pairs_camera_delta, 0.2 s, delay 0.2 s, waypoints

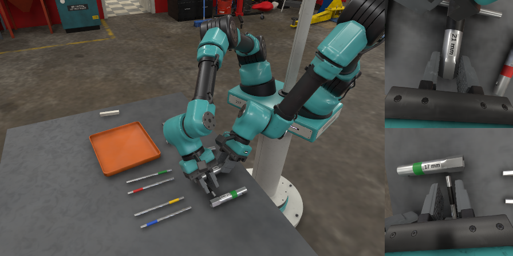R 50 171 792, 44 89 16, -84 46 -28, 22. L 99 123 873, -46 84 27, -52 -51 69, 30. Camera 642, -1 -80 -60

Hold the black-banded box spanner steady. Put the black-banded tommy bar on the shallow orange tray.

R: position x=+1 y=+4 z=+2 rotation rx=-0.4 ry=+0.4 rz=+0.3 | L: position x=+0 y=+0 z=+0 rotation rx=+0.0 ry=-0.1 rz=+0.0 grip=-29
